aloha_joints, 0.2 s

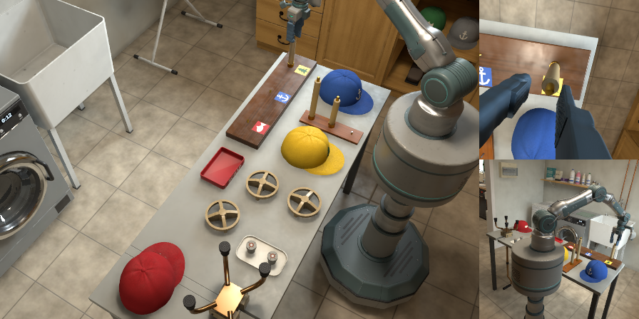R joints 12 59 65 0 57 164, 719 -144 201, -1 0 -100, 8 -100 0, 38. Torso joints 323. Base. Camera -197 1198 1422, 41 -44 -80, -73 -68 0
[0.206, 1.021, 1.138, 0.000, 0.987, 2.854, 0.42, 0.323, 0.000, 0.000, 0.000]

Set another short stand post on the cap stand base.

[0.202, 0.914, 1.283, -0.003, 0.950, 2.586, 0.49, 0.323, 0.000, 0.000, 0.000]
